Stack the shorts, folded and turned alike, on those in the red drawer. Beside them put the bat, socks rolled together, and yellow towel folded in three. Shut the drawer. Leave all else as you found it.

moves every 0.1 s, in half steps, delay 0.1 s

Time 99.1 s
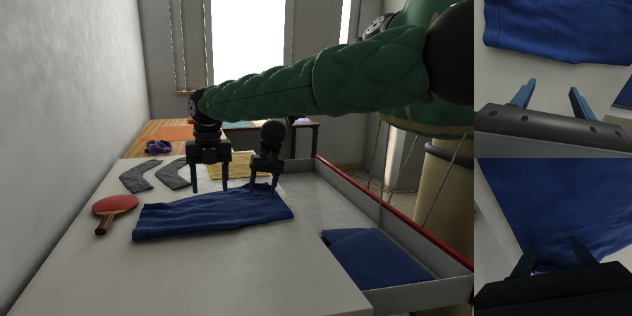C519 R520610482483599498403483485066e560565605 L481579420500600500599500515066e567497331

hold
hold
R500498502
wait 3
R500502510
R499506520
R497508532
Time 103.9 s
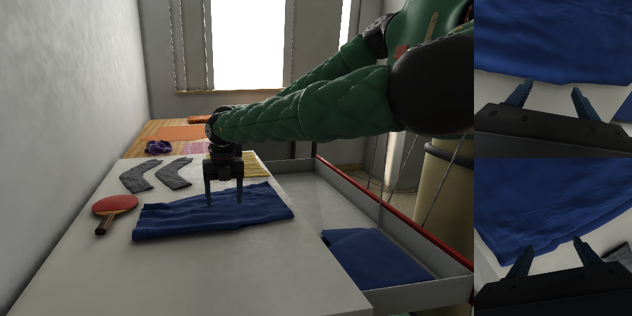C519 R487600490499600500401499485076e547553601 L489597436500600500599500515076e563507339

R482510471 L507522507
R487506480 L505514505e492512515
R496502489 L504504503e492504511
Re492496487
hold
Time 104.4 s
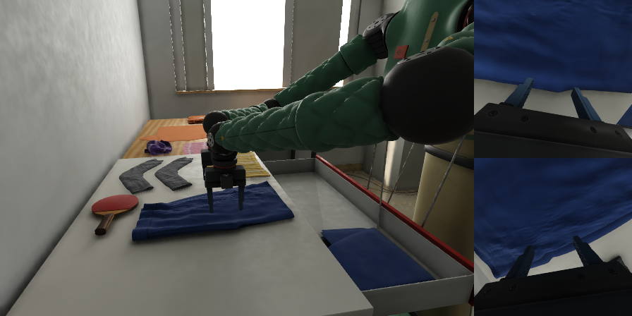C519 R482603482500600500401500484076e543554592 L490603437500600500599500515076e562509341

hold
hold
L502498500
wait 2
R500496502
hold
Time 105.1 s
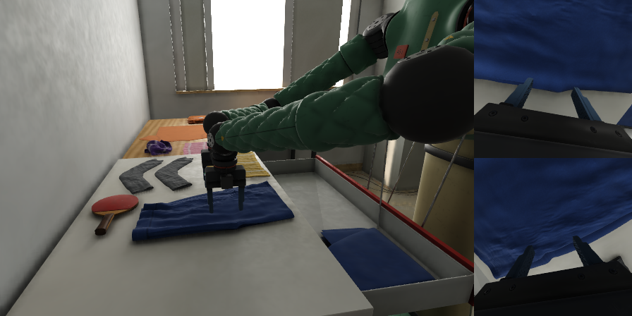C519 R482603482500600500401500484076e543553593 L490603437500600500599500515076e562509341

R502498500
hold
R502508500 L502508500
R502526500 L504526501
R504542501 L504542501
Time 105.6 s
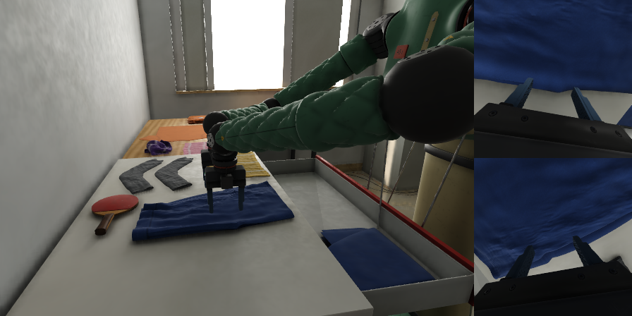C519 R482604482500600500401500485076e543553593 L490604437500600500599500515076e562510341

R502544500 L502544500
R500534500 L502536500
R502514500
L504500501
hold
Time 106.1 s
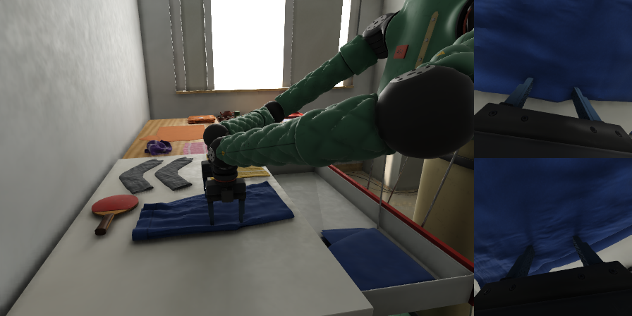C519 R482613482500600500401500484076e545557592 L490613437500600500599500515076e563515343

hold
R502498500 L502500500
R502502500 L502502500
R502506500 L502504500
R502506500 L502504500
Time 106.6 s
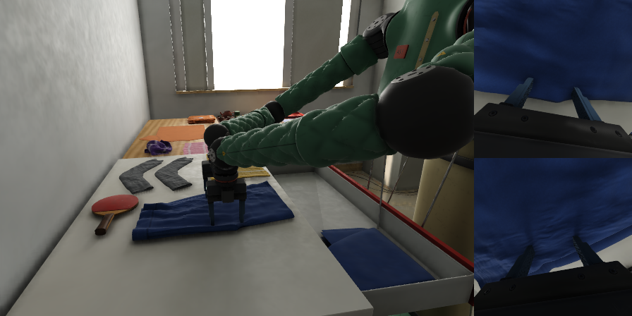C519 R482613482500600500401500485076e546557592 L490614437500600500599500515076e563515343

R502504500 L502506500
R502504500 L502506500
R502506500 L502506500
L502504500
R502504500 L502504500
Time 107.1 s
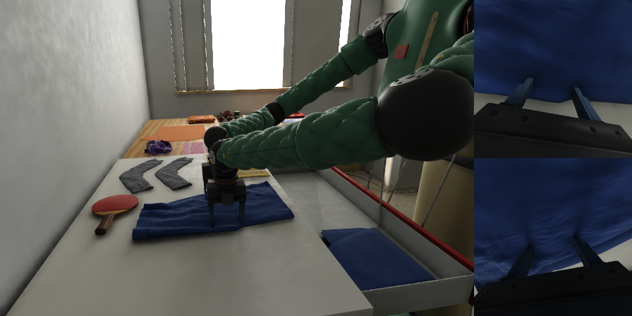C519 R482615482500600500401500484076e546557592 L490615438500600500599500515076e563516343

R502506500 L502506500
hold
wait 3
R502504500500500500490 L502504500500500500490
R502504500500500500490 L502504500500500500490
R502504500500500500490 L502504500500500500490
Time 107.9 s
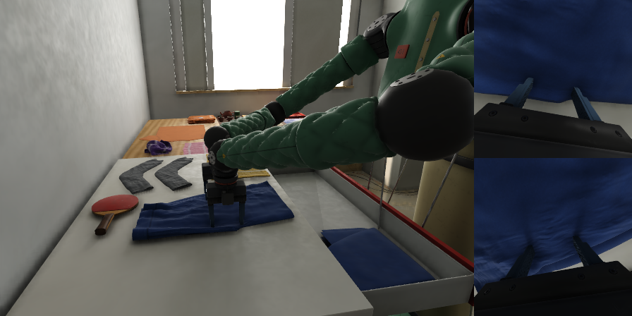C519 R482615482500600500401500484076e546557591 L490615438500600500599500515076e563516343

R502504500500500500493 L502504500500500500493
hold
hold
L504504499
hold
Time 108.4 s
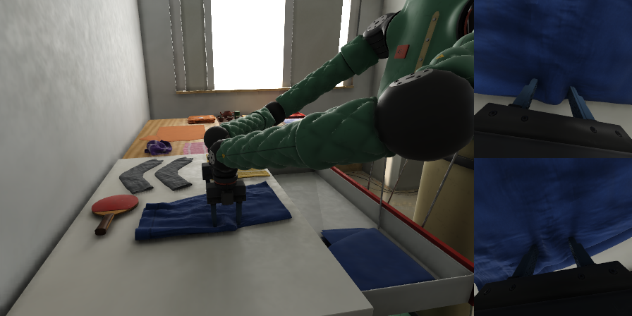C519 R482615482500600500401500484060e546557591 L490615438500600500599500515060e562516344

R504504501500500500490 L504504499500500500490
R504504501500500500490 L504504499500500500490
R502504500500500500495 L504504499500500500495
hold
hold
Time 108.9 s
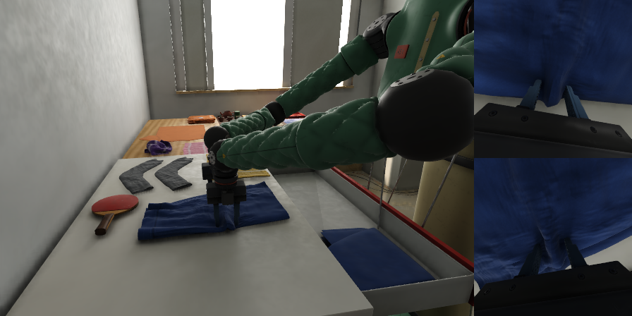C519 R482615482500600500401500484045e546557591 L490615438499600500599501515045e563516343

hold
R504506501502500500490 L502506500500500500490
R504504501502500500490 L502506500500500500490
R502504500500500500494 L504504499498500500494
hold
hold
